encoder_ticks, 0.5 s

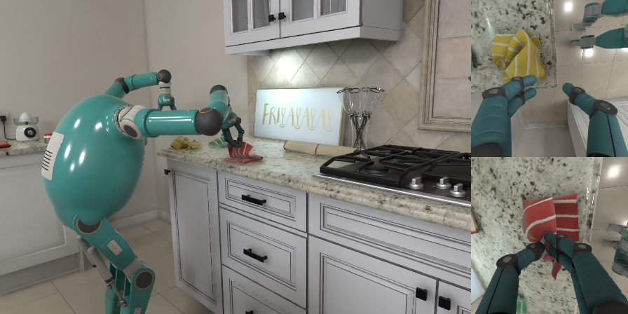R joints 58 88 -14 125 -96 93 49, 465 -324 989, 36 0 -93, -93 -4 -36, 0, tips 0 -11 145, 12 0 146, -12 -1 146. L joints 126 78 -75 119 -63 94 -114, 397 183 1058, 0 -1 -100, -100 8 0, 41, tips 0 30 145, 12 -28 147, -12 -29 146. Torso joints 420. Base. Camera -504 -1621 1242, 58 79 -19, 80 -60 -3
2705,3044,1883,3472,956,3103,2607,0,0,-11,145,12,0,146,-12,-1,146,3477,2937,1194,3407,1331,3121,751,41,0,30,145,12,-28,147,-12,-29,146,420,0,0,2048

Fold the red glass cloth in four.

2383,3155,2084,3603,863,2896,2682,0,0,15,130,12,-20,135,-12,-18,135,3477,2936,1194,3407,1331,3121,751,41,0,29,145,12,-28,147,-12,-29,146,420,0,0,2048
